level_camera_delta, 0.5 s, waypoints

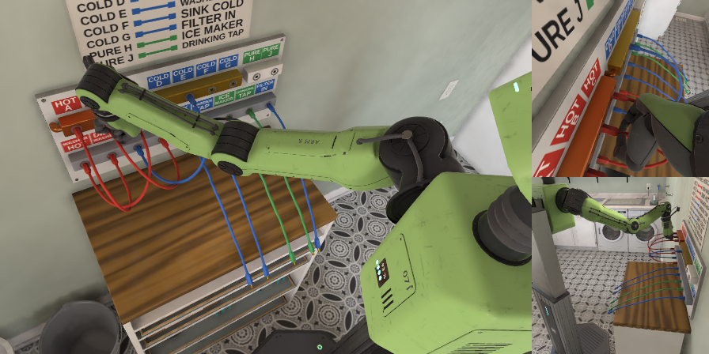R -279 759 651, -58 81 6, 77 52 37, 0, tips 16 37 106, 19 54 108, 6 45 63, -10 43 56. Base. Camera 1904, 10 80 59, 99 -13 0

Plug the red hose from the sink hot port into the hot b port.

R501501495500500500506t501493502i499510500m500499508r500497508 B500500499
